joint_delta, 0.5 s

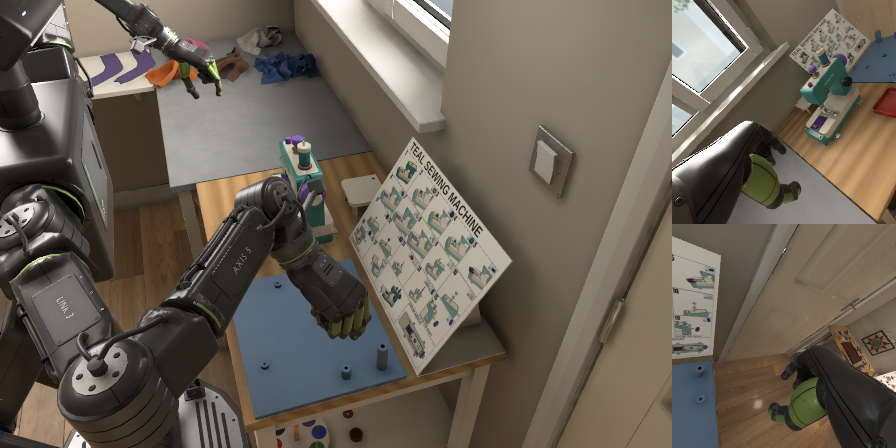R joints 108 73 -98 126 65 -98 94, 416 -355 276, -4 2 -100, 70 -71 -4, 23, tips 15 20 124, 15 73 125, 7 44 74, -10 40 66, -22 39 59. L joints 3 136 -55 110 -144 -38 -118, 330 493 256, 16 -7 -99, -89 42 -17, 29, tips 15 -16 124, 15 -77 125, 6 -43 74, -10 -40 66, -21 -39 60. Torso joints 423. Base. Camera 259 -878 930, 22 73 -64, 95 -30 -1

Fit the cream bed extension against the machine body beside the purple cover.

R496685517543374640293501t500499500i500500500m500500500r500500500l501500500 L500500500500500501500500t500501500i500500500m500500500l500500500 B500500500
